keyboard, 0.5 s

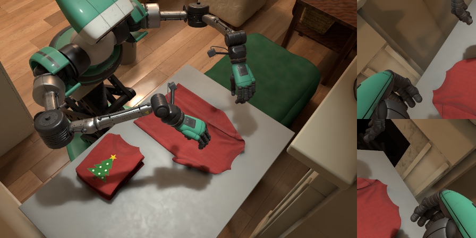R 111 981 585, 11 99 0, 98 -11 -17, 27, tips 15 26 124, 21 68 125, 4 68 125, -12 69 122, -27 70 109. L 274 978 774, 2 99 -12, -33 12 94, 28, tips 15 -26 124, 21 -68 125, 4 -68 125, -12 -68 122, -28 -70 109. Base. Camera 1952, 4 83 56, 100 -5 0

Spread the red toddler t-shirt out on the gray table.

R> a4 f2 w1 k1 q9 j1 x18 thumb 2 16 -3 index 0 -8 -1 middle 0 -4 -1 ring 1 -1 0 little 0 -2 0 L> d7 f2 w9 i1 e7 l1
